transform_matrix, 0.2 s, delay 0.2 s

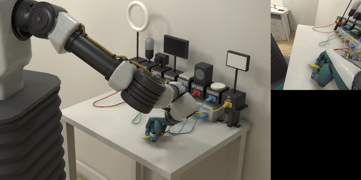R 280 -401 6, -24 33 -91, 81 59 0, 0, tips 18 34 106, 19 55 108, 7 44 69, -9 40 61, -21 40 55. Base. Camera -1012 -816 809, 86 31 -41, 34 -94 1
matrix: -0.535 0.810 -0.240 0.280 0.741 0.586 0.327 -0.401 0.406 -0.003 -0.914 0.006; gripper: 0.000; thumb: 0.018 0.034 0.106; index: 0.019 0.055 0.108; middle: 0.007 0.044 0.069; ring: -0.009 0.040 0.061; little: -0.021 0.040 0.055
base: 0.000 0.000 0.000

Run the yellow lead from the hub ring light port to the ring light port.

matrix: -0.423 0.886 -0.190 0.322 0.810 0.464 0.359 -0.418 0.406 -0.002 -0.914 0.050; thumb: 0.018 0.040 0.103; index: 0.020 0.048 0.105; middle: 0.007 0.044 0.064; ring: -0.009 0.041 0.057; little: -0.021 0.041 0.052
